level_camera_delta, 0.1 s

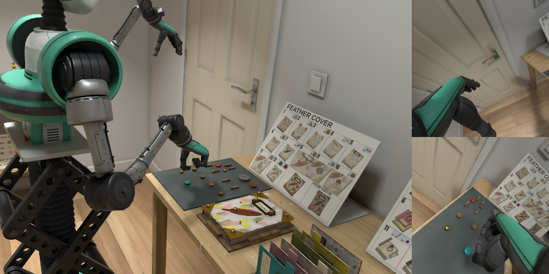R -6 599 1158, -2 100 0, 84 2 54, 10, tips 17 29 107, 17 65 108, 6 43 74, -10 40 66, -21 39 60. L -141 268 1569, 0 100 0, -81 0 -58, 96, tips 15 12 123, 21 -106 124, 4 -106 125, -13 -107 122, -28 -104 102. Base. Camera 651, 2 38 93, 100 -7 0

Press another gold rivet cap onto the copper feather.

R473506544500504500501t500501500i500499500m500500499r500500499l500500500 L500500500500500500500 B500500500
